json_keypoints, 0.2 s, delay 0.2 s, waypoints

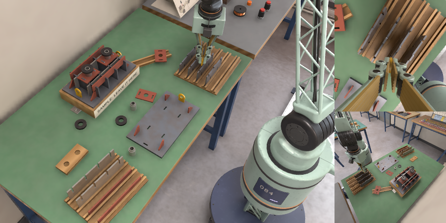R -136 -496 950, -2 -1 -100, -44 90 0, 4. Base. Camera 878 -60 2001, -52 -31 -80, -54 84 3
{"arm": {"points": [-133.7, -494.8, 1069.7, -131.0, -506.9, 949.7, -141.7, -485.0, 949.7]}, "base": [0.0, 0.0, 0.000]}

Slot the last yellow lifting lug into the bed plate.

{"arm": {"points": [14.1, -489.9, 1059.7, 23.8, -498.9, 940.0, 8.7, -485.7, 939.4]}, "base": [0.2, 0.4, 0.000]}
